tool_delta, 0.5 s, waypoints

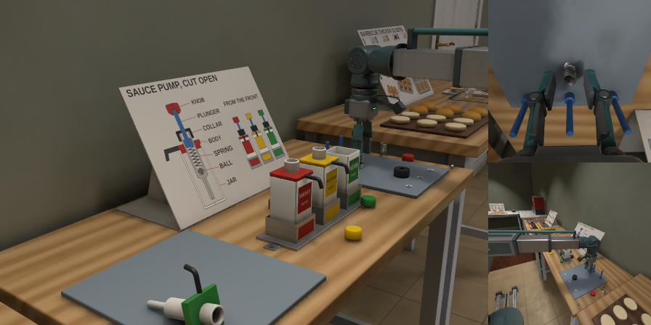R 299 367 1300, 0 100 0, -60 0 -80, 36. Base. Camera 425, 0 29 96, 100 1 0

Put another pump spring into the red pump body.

R499501504500499500464 B500499500
